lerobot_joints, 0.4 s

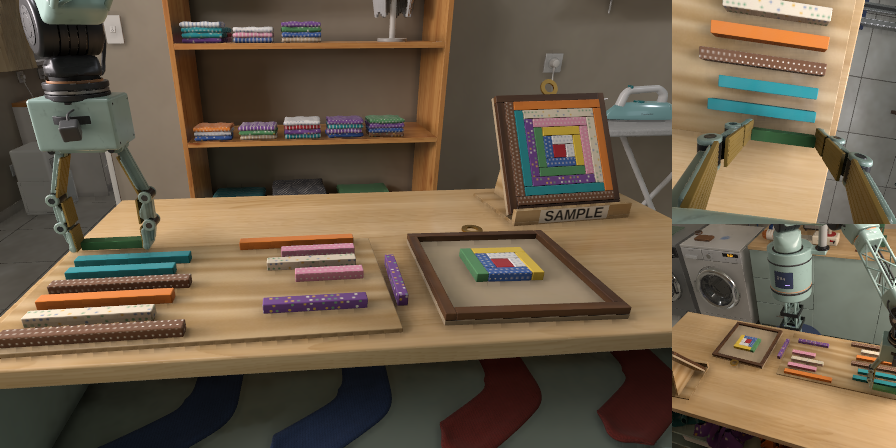R joints -40 68 53 0 59 40, 830 675 46, 0 0 -100, -1 100 0, 108. Torso joints 222. Base. Camera 105 340 371, 91 -7 -40, -8 -100 0
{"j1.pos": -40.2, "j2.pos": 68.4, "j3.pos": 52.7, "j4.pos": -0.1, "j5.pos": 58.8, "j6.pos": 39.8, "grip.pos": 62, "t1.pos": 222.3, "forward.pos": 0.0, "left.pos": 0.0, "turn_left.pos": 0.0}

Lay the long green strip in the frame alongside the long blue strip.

{"j1.pos": -38.0, "j2.pos": 61.4, "j3.pos": 65.4, "j4.pos": -0.1, "j5.pos": 53.3, "j6.pos": 37.6, "grip.pos": 57, "t1.pos": 222.4, "forward.pos": 0.0, "left.pos": 0.1, "turn_left.pos": 0.0}
